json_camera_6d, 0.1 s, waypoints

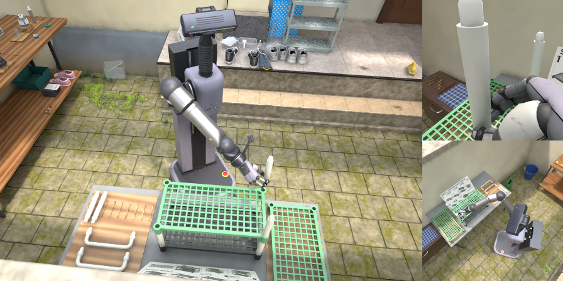R 206 145 1094, 74 35 57, 15 73 -66, 16, tips 12 24 105, 19 53 106, 5 52 105, -8 36 47. Base. Camera 1196, 2 -67 -74
{"arm": {"position": [0.206, 0.145, 1.094], "rotation": [0.650, -0.580, -0.490, 0.155, 0.733, -0.662], "gripper": 0.016, "thumb": [0.012, 0.024, 0.105], "index": [0.019, 0.053, 0.106], "middle": [0.005, 0.052, 0.105], "ring": [-0.008, 0.036, 0.047]}, "base": [0.000, 0.000, 0.000]}

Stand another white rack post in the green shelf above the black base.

{"arm": {"position": [0.204, 0.165, 1.116], "rotation": [0.654, -0.580, -0.485, 0.156, 0.731, -0.665], "gripper": 0.001, "thumb": [0.013, 0.034, 0.102], "index": [0.019, 0.048, 0.105], "middle": [0.005, 0.047, 0.103], "ring": [-0.008, 0.036, 0.047]}, "base": [0.000, 0.000, 0.000]}
